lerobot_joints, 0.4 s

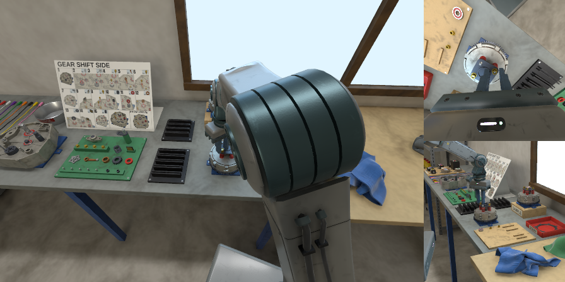R joints -70 23 -39 104 17 58 150, 428 300 117, 1 0 -100, -82 58 0, 21. Torso joints 425. Base. Head 21 46. Camera -1 178 617, 65 24 -72, 35 -94 0
{"j1.pos": -70.5, "j2.pos": 23.4, "j3.pos": -39.4, "j4.pos": 104.2, "j5.pos": 17.1, "j6.pos": 58.2, "j7.pos": 149.7, "grip.pos": 19, "t1.pos": 425.0, "forward.pos": 0.0, "left.pos": 0.0, "turn_left.pos": 0.0, "pan.pos": 20.5, "tilt.pos": 46.3}

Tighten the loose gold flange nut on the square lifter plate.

{"j1.pos": -64.9, "j2.pos": 21.9, "j3.pos": -32.1, "j4.pos": 104.2, "j5.pos": 13.5, "j6.pos": 57.4, "j7.pos": 114.8, "grip.pos": 19, "t1.pos": 424.3, "forward.pos": 0.0, "left.pos": 0.0, "turn_left.pos": 0.0, "pan.pos": 20.4, "tilt.pos": 46.3}
